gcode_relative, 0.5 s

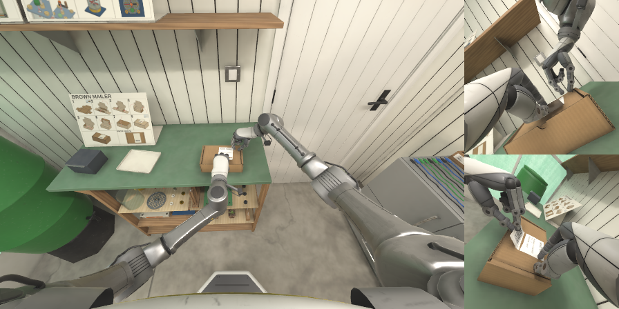R 719 -26 92, 5 25 -97, 18 95 26, 1, tips 16 38 134, 17 64 135, 7 47 80, -11 44 71. L 638 34 98, 77 0 -64, -64 1 -77, 0, tips 17 -43 133, 18 -54 135, 7 -49 68, -11 -47 60. Base. Head 0 48. Camera 135 -1 696, 67 0 -74, 0 -100 0

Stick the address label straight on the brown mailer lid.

T1 G91 G1 X0.4 Y-0.5 Z-7.3 A0.3 B-0.2 C-0.1 S0.0
T1 M100 (thumb) 1.4 13.4 -4.1
T1 M100 (index) 2.2 -13.1 -4.5
T1 M100 (middle) 0.1 -0.9 -3.8
T1 M100 (ring) 0.0 -0.1 -3.1
T2 G91 G1 X4.2 Y-0.2 Z11.3
T2 M100 (thumb) 0.0 0.8 0.2
